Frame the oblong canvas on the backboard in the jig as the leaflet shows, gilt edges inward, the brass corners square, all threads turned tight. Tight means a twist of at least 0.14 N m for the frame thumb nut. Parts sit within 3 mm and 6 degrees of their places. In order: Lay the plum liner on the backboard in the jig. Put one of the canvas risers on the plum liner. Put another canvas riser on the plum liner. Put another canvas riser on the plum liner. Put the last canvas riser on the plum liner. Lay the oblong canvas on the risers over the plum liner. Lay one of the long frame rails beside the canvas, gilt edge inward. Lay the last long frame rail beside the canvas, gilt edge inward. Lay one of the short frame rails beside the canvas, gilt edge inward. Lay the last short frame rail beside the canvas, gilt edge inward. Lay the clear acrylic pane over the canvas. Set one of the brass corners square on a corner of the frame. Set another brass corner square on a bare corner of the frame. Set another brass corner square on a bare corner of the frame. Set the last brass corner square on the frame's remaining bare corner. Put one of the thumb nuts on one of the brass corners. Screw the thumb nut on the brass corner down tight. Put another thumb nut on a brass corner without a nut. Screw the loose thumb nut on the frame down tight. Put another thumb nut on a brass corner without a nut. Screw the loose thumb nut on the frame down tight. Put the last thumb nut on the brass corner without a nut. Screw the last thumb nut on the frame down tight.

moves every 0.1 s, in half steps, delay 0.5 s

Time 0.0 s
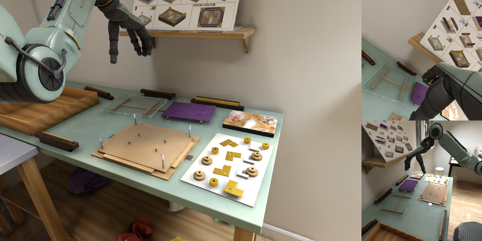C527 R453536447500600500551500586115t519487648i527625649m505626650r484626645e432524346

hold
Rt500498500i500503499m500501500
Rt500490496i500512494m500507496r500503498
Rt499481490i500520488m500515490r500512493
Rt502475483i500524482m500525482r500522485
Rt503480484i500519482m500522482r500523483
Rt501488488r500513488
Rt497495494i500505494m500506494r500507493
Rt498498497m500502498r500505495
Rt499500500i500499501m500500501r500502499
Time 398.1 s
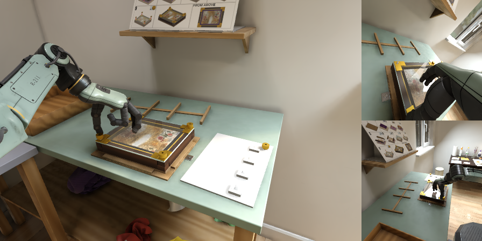C527 R449584402502600501597498523083t526505649i531608650m508608650r487549580e424538305

R474502494t498487500
R475502505t502486500
R479502516t504488499
R487500522t506492500
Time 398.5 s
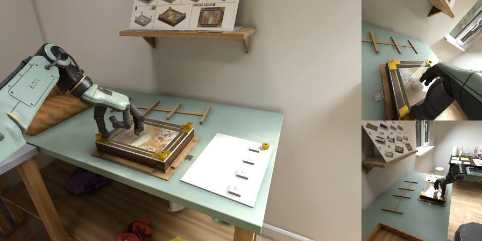C527 R450584398502600501597498523072t520516649i531608650m508608650r487549580e424539301

R497498523t508496500
R505498521t507500501
R513498518t506504501
R520500510t503505501
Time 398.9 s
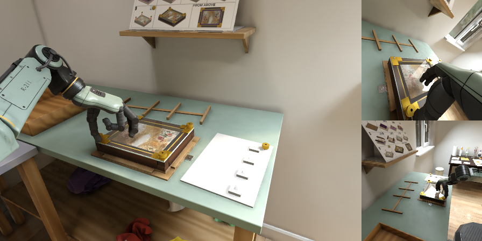C527 R445585397502600500597498524083t512505648i531608650m508608650r487549580e423539301

R523500503t501508501
R521500493t498509501
R520500483t496510500
R513500478t494508500
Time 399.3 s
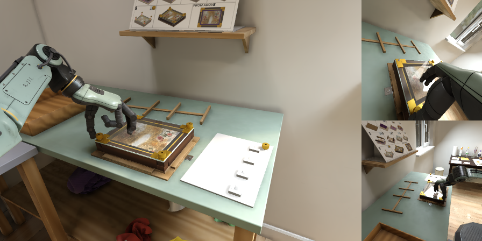C527 R444584402502600500597498524092t520496648i531608650m508608650r487549580e423538305

R505502473t490506500
R496504471t487503500
R487504473t486497499
R479504480t488492499
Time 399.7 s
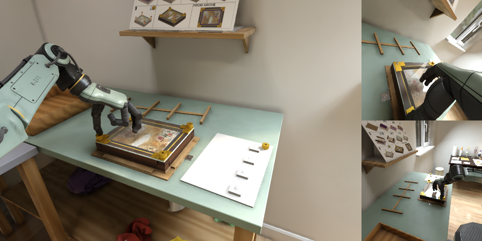C527 R449584402502600501597498523087t527502649i531608650m508608650r487549580e424538305

R472504493t493487499
R473502504t498486500
R478502513t503487500
R486500520t506491500
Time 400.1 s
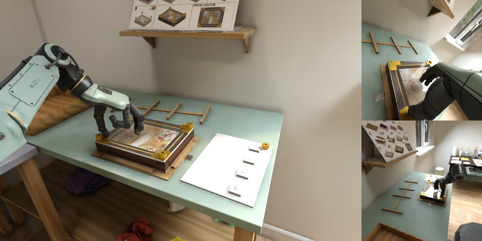C527 R450584399502600501597498522073t525515649i531608650m508608650r487549580e424539302

R497500523t508496500
R507500521t507500500
R513498518t506503501
R520500510t504505501
